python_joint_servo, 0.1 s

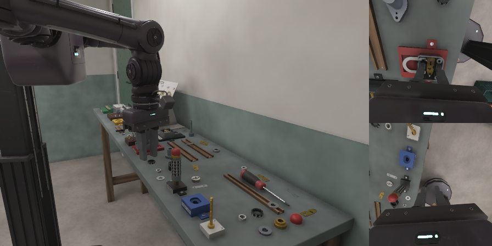R joints 98 79 -109 117 -80 -4 -3, 382 -360 171, 0 0 -100, -77 -64 0, 23. L joints 86 29 -126 113 -56 -17 -81, 339 119 33, 0 1 -100, -94 -33 -1, 28. Torso joints 852. Base. Camera 409 -974 411, 10 96 -26, 99 -11 -1
right.servo_j([1.715, 1.385, -1.897, 2.034, -1.389, -0.062, -0.056])
right.gripper.move(0.023)
left.servo_j([1.509, 0.509, -2.199, 1.966, -0.979, -0.296, -1.417])
left.gripper.move(0.028)
torso.move(0.852)
base.move(0.000, 0.000, 0.000)

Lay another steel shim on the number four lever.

left.servo_j([1.509, 0.509, -2.198, 1.965, -0.979, -0.295, -1.418])
left.gripper.move(0.033)
